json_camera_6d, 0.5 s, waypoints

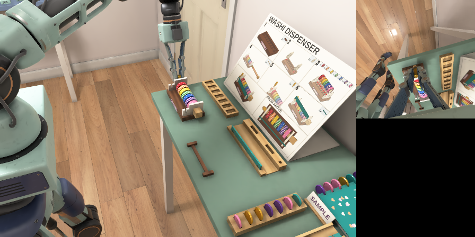R 1 -167 1081, 11 91 40, 95 -22 24, 13. Base. Camera 672, 0 -74 -67
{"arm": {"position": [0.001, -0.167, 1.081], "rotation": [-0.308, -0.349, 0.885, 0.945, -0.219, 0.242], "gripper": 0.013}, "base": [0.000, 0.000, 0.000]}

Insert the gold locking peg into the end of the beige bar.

{"arm": {"position": [0.001, -0.166, 1.082], "rotation": [-0.308, -0.349, 0.885, 0.945, -0.218, 0.242], "gripper": 0.026}, "base": [0.000, 0.000, 0.000]}
